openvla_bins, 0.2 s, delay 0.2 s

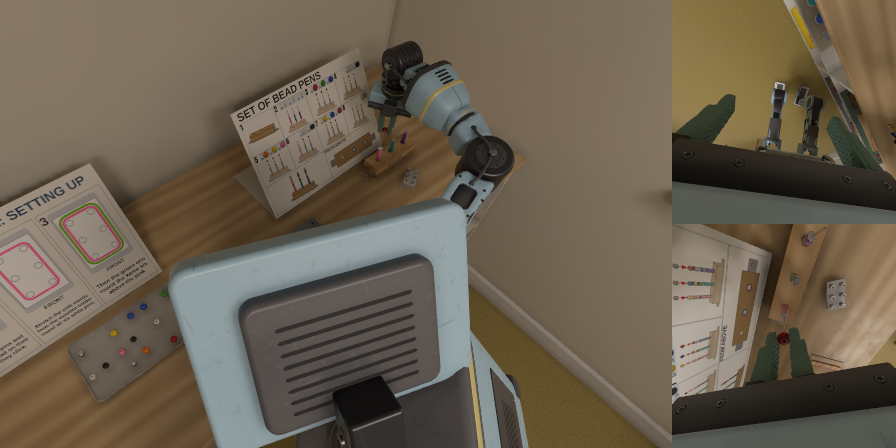R 131 -255 1133, -9 55 83, 96 28 -8, 14. L -183 427 538, -8 54 83, 5 -83 55, 110. Base. Camera 1741, 8 -55 -83

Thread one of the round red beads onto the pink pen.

128 130 131 128 128 128 1 128 128 128 128 128 128 255 128 128 128
